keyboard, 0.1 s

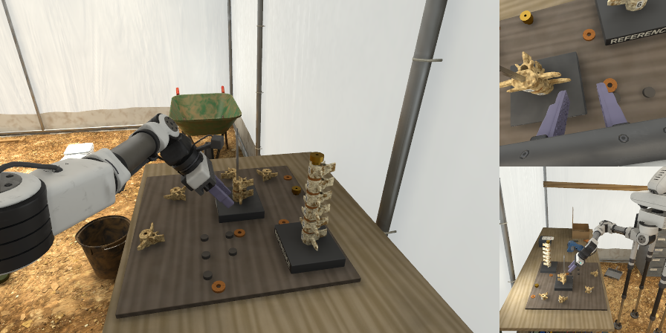R -56 408 649, 60 79 13, 20 0 -98, 39. Base. Camera 502, 0 45 89, 100 0 0

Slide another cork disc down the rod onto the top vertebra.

> d6 f8 s12 q1 j1
